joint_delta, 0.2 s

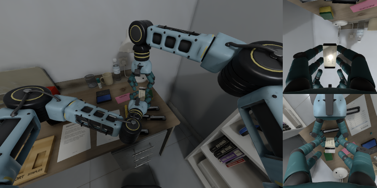R joints 116 6 -100 63 118 -97 -23, 504 -1 260, -4 0 -100, 18 98 -1, 45, tips 18 -30 131, 19 31 131, -19 31 131, -19 -31 131. L joints 92 25 -109 127 1 -89 15, 507 -1 193, 96 -18 -19, 18 98 1, 29, tips 19 22 131, 19 -23 131, -19 -22 131, -19 23 131. Torso joints 586. Base. Head 0 42. Camera 138 1 543, 74 0 -67, 0 -100 0

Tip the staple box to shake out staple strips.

R489514496528490523515501t500500500i500500500m500500500r500500500 L500500500500500500500485t500495499i500508498m500507498r500492498 E500500
